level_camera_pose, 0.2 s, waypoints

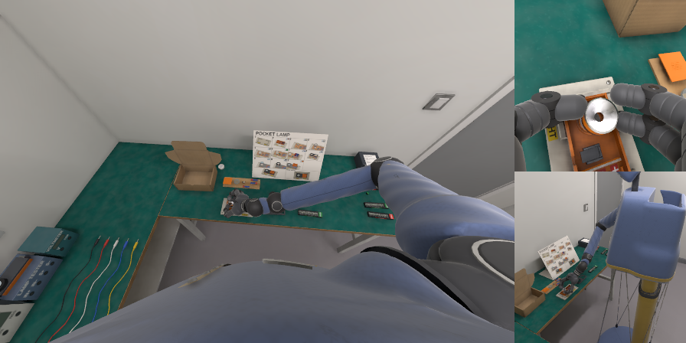R -161 885 406, -58 70 42, 40 -20 89, 22, tips 0 -23 159, 15 18 158, -15 25 161. Base. Head -5 55. Camera 935, 0 82 57, 100 0 0
R460721351442570542540480589022t500500500i500500500m500500500 B500500500 E500500

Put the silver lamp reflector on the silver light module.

R459722351444570543540478589008t500504499m500494498
